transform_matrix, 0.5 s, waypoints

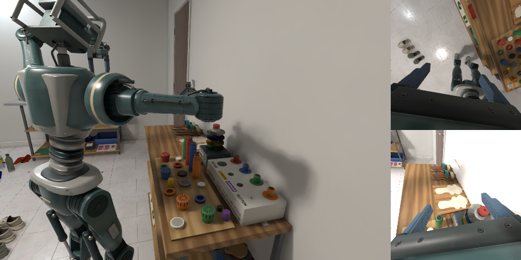R 528 -279 342, 85 27 -46, 47 -79 40, 110. L 353 221 504, 0 0 -100, 0 -100 0, 110. Base. Camera -439 -755 583, 86 40 -32, 44 -90 5
right matrix: 0.262 0.466 0.845 0.528 0.551 -0.791 0.266 -0.279 0.792 0.396 -0.464 0.342; gripper: 0.110
left matrix: 1.000 0.000 0.001 0.353 0.000 -1.000 -0.001 0.221 0.001 0.001 -1.000 0.504; gripper: 0.110
base: 0.000 0.000 0.000

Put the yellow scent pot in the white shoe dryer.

right matrix: 0.851 -0.192 0.489 0.417 -0.226 -0.974 0.011 -0.370 0.474 -0.120 -0.872 0.259
